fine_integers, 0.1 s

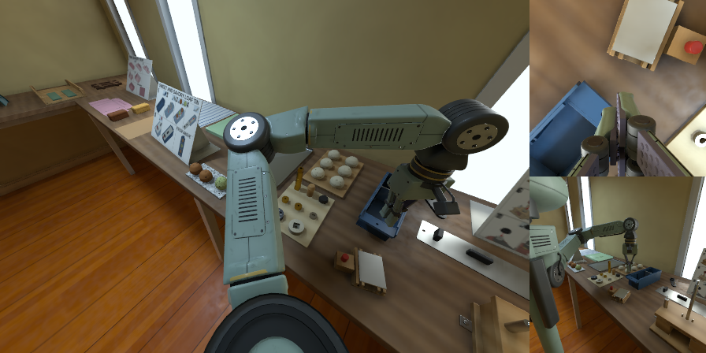R 543 -267 154, -1 0 -100, -17 99 0, 0. Base. Camera 238 12 533, 73 10 -68, 14 -99 0
54292,-26709,15414,2648,-31250,-23,0,0,0,0

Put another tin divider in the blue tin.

53667,-26602,14859,4043,-30855,817,4000,-24,-13,-2
